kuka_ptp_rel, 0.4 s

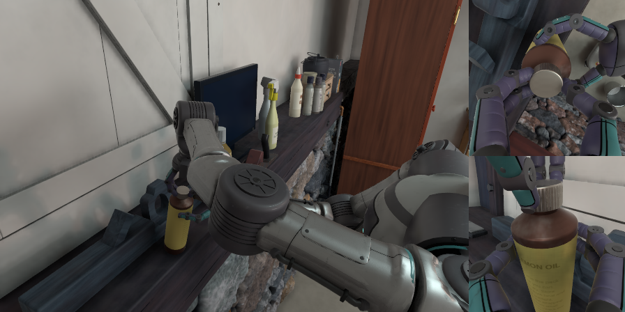R joints 37 7 139 88 -165 -15 92, 477 49 136, 77 63 11, 60 -77 22, 43, tips 0 -28 96, 8 26 96, -8 26 96. L joints 104 11 91 56 92 87 -112, 467 56 176, 26 -7 -96, -89 -40 -21, 18, tips 0 15 95, 8 -16 96, -8 -13 96. Torso joints 746. Camera 119 489 509, 43 -80 -42, -88 -47 1

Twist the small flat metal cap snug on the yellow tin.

R: GRIP(27.7)
L: PTP_REL {A1 0.02, A2 -0.82, A3 -0.05, A4 -1.19, A5 0.00, A6 -0.04, A7 -6.37}
L: GRIP(3.5)
